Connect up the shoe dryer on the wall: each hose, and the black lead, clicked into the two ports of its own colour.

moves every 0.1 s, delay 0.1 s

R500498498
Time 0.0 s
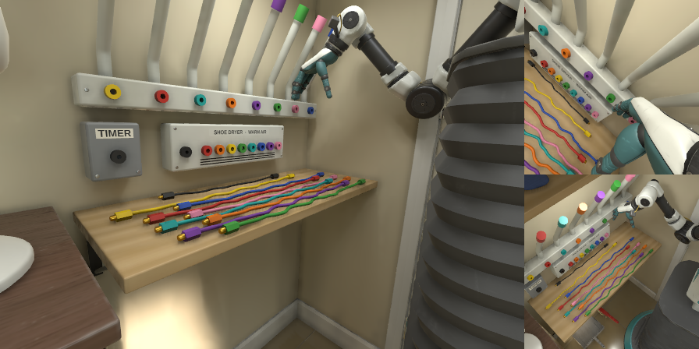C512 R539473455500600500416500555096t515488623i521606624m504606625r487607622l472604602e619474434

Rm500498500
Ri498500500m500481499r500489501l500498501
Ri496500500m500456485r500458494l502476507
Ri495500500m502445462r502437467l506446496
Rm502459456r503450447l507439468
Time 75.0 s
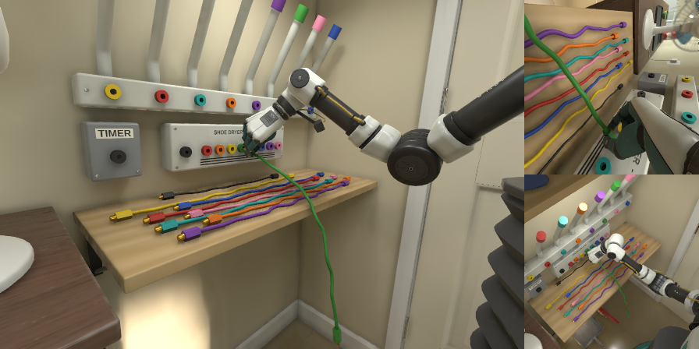C512 R493516431462569562433526430004t514534624i515560625m507545562r490544556l478542550e582510378

R500495499496503496500
R499494500495503494500
R499494500493504492500
R498494501493504492500
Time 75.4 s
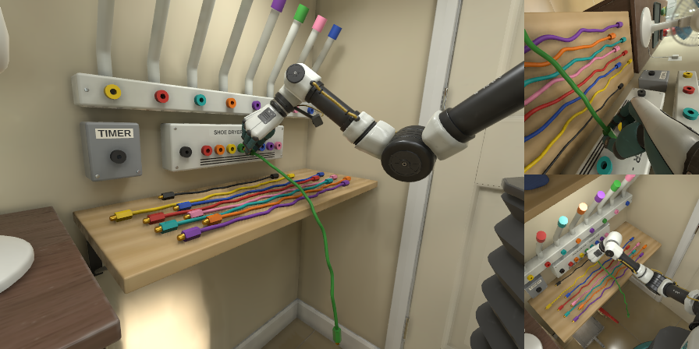C512 R493515431471576558432526431004t515534624i515560625m507545562r490544556l478542550e577507378

R497494502494504493500
R495495504496503495500
R494496504
R495498504
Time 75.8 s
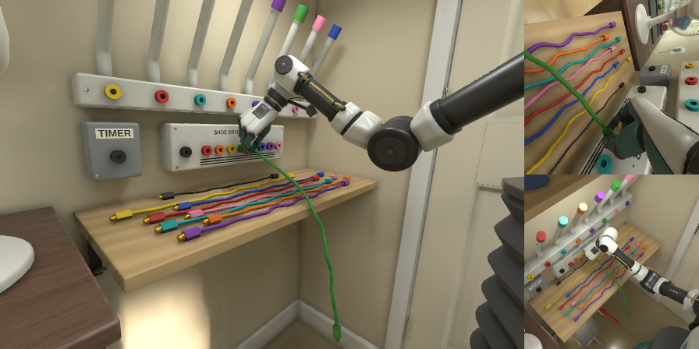C512 R492514432477581554431526432004t516534624i515560625m507545562r490544556l478542550e570502378

hold
R498497502t502523491i504478491
Rt502527489i505474489
R499497501t503530486i506471486
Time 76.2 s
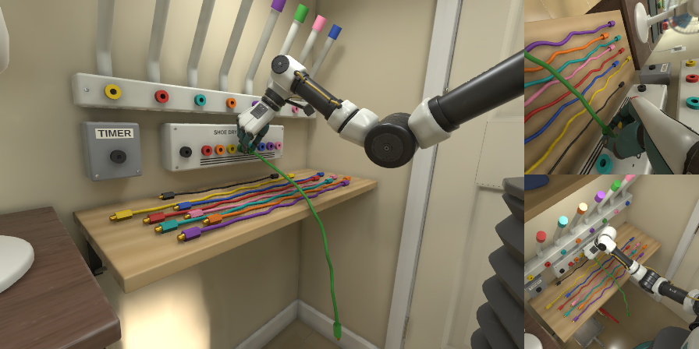C512 R491515433477581554431526432003t517535624i516560625m507545562r490544556l478542550e569501378

Rt503533483i507467483
Rt503536480i508464480
Rt503537479i508462478
Rt503537480
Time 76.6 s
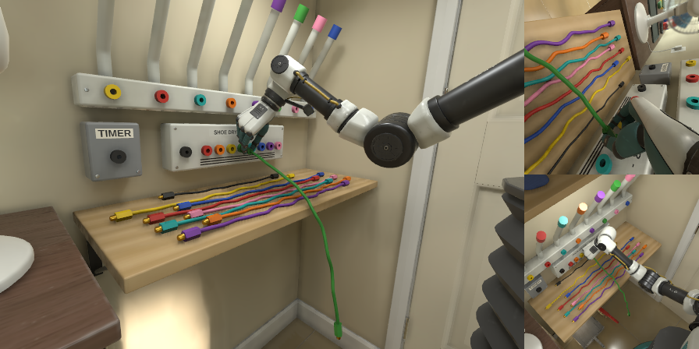C512 R491515433477581554431526432002t518536623i515561625m507545562r490544556l478542550e569501378

hold
hold
hold
R500497501500500500500
R499496503498498497500
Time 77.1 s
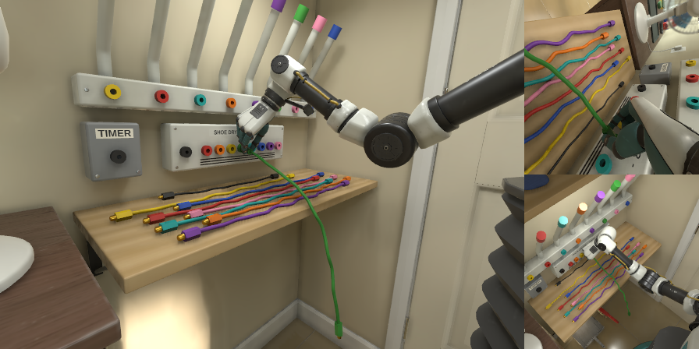C512 R491515433477581554431526432002t518536623i516561625m507545562r490544556l478542550e569501378

R499494504495496495500
R498494504495495495500
R498495504497497497500
hold
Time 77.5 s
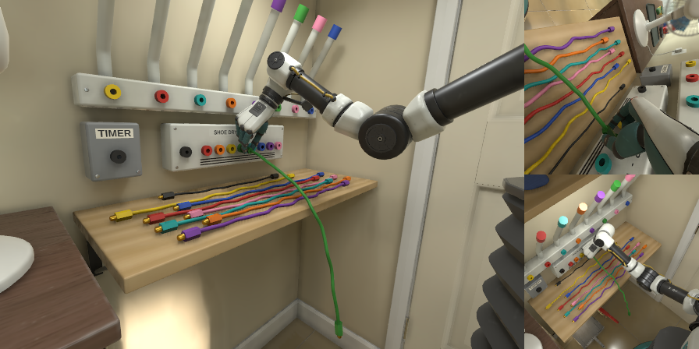C512 R491514433479585548436526427002t518536623i516561625m507545562r490544556l478542550e565495379

R499497503500500500500
R499497502t501536480
hold
hold
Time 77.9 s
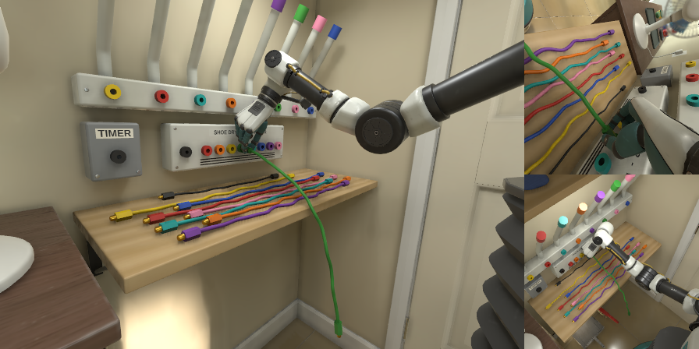C512 R491514433480586547437526427002t518536623i516561625m507545562r490544556l478542550e564495379

R501497500
R504497497
R506498495
R507498494
R506498494t502533483i507464480
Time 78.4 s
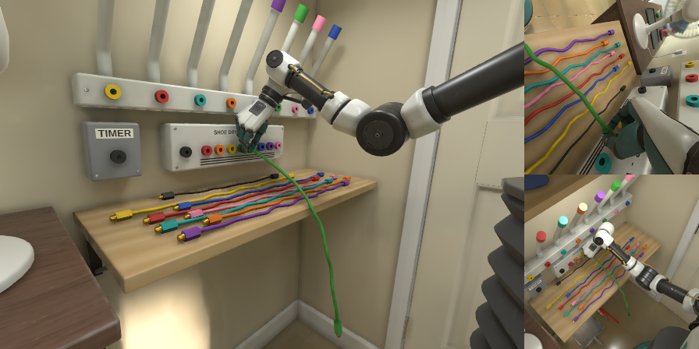C512 R492514433480586548437526427002t516536623i516561625m507545562r490544556l478542550e566497380

Rt502532484i507465481
Rt500525489i505472487m499500499r500500499
Rt499517493i503480492
Rt499517494i503481493
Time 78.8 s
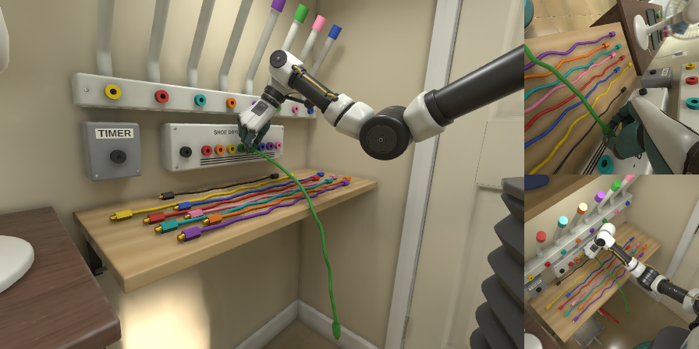C512 R493514432480586548437526427003t515535624i516561625m506545562r490544555l478542550e567497379

Rt501517494
Rt501518494m500500501
hold
R501498498
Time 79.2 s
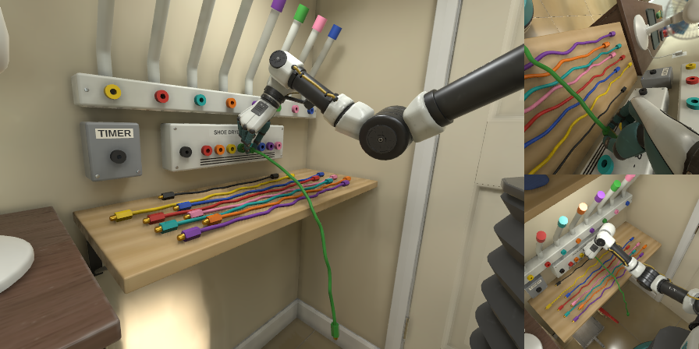C512 R493514432480586548437526427004t514534624i516560625m506545562r490544555l478542550e567497379

hold
hold
hold
Rt502519493
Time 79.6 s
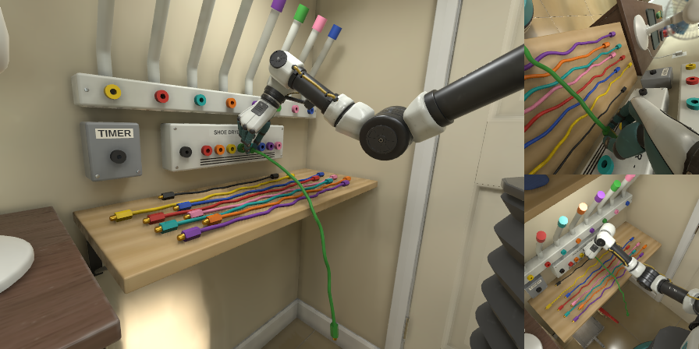C512 R493514432480586548437526427004t514534624i516560625m506545562r490544555l478542550e567498379

hold
hold
hold
hold
hold
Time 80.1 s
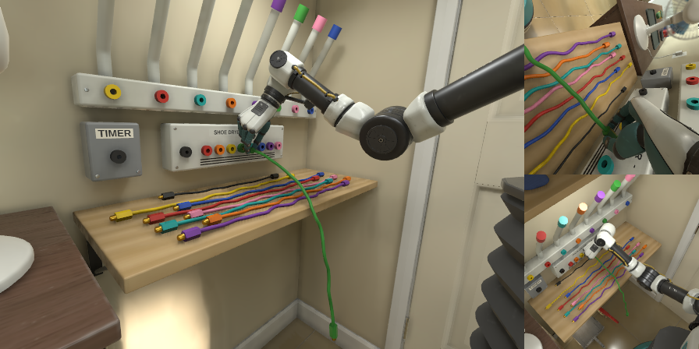C512 R493514432480586548437526427003t514534624i516560625m506545562r490544555l478542550e567498379

R501498499501500501500
R500499499502501502500t503519493i503482493
R500500499503503503500
R500501498504503503500
R500502498504504504500
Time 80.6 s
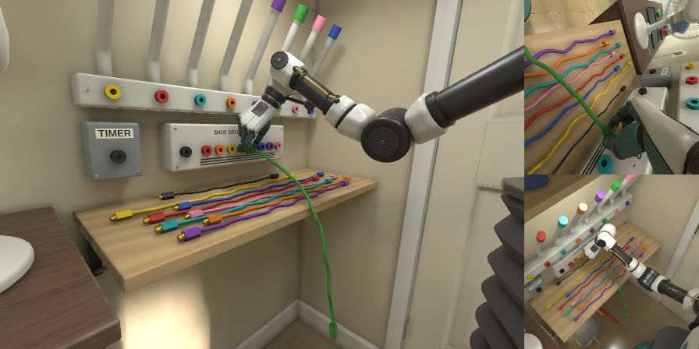C512 R492514432478584550434526429003t515534624i516560626m506545562r490544555l478542550e569500379

R499501500504503504500
R497501502
R495499504501501501500
Rt502521492i502480492
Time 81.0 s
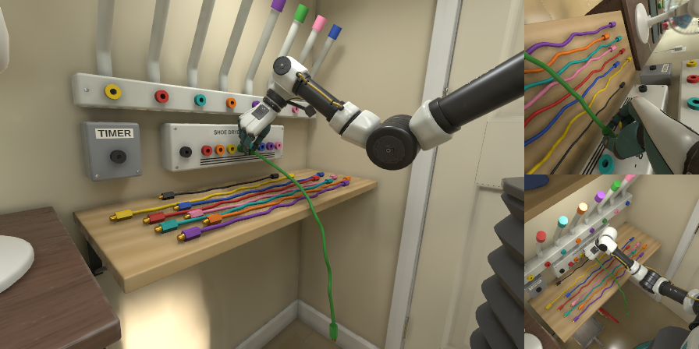C512 R492515433477581554431526432003t517534624i517560625m506545562r490544555l478542550e570502378

Rt502525490i503476490r500500501
Rt501528487i504473487
Rt502532485i506469485
Rt501535482i505466481
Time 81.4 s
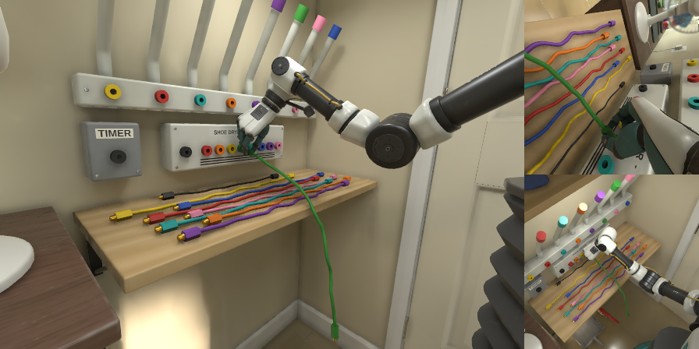C512 R491516433477581554431526432003t519535624i518560625m506545562r490544556l478542550e569502378

R498497502t502538479i506462478
hold
hold
Rt501537480
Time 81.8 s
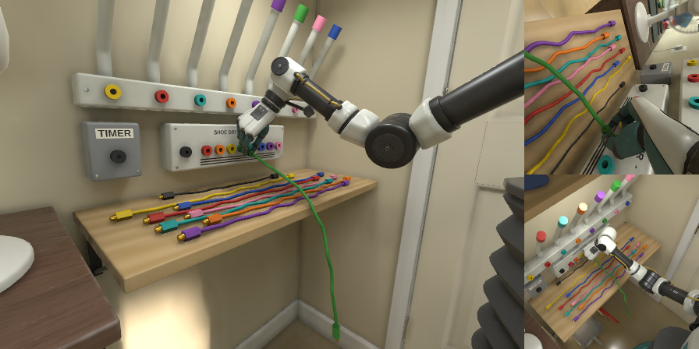C512 R491516433477581554431526432002t519536623i516560625m506545562r490544556l478542550e569502378

hold
hold
hold
hold
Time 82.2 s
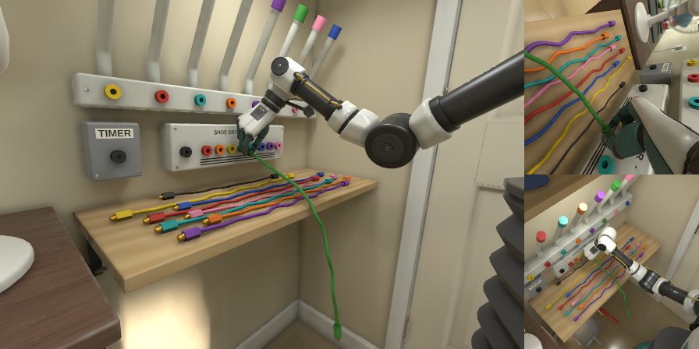C512 R491516433477581554431526432002t519536623i516560625m506545562r490544556l478542550e569502378

hold
hold
hold
hold
R500497502t500536480
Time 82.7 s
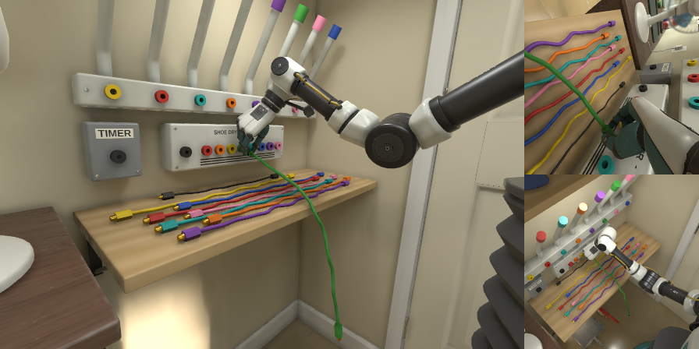C512 R491516433477581554431526432002t519536623i516560625m506545562r490544556l478542550e569502378

R500497501
hold
R500497500
R500496500
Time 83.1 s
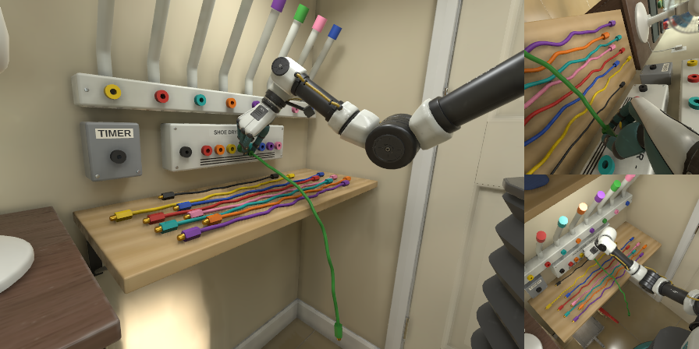C512 R491516432477581554431526432002t518536623i516560625m506545562r490544556l478542550e570502378

R501496500
R502497500
hold
R502499499t500534482i507464480r500500499
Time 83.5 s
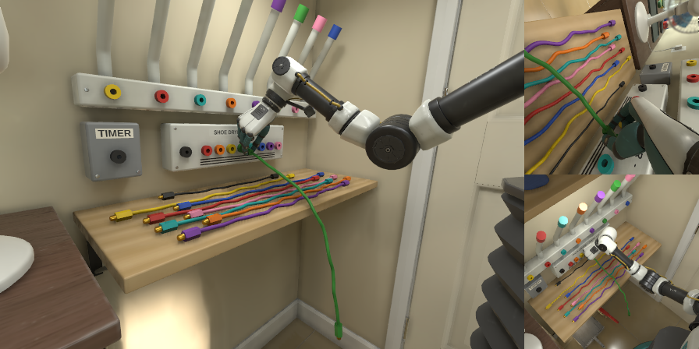C512 R492515433477581554431526432002t517536623i516560625m506545562r490544556l478542550e570502378

R502500498t499527488i506470486m500500499
Rt498519492i504478491r499501498
R500499499t499517494i503481493r499500499
R499498500t500517494
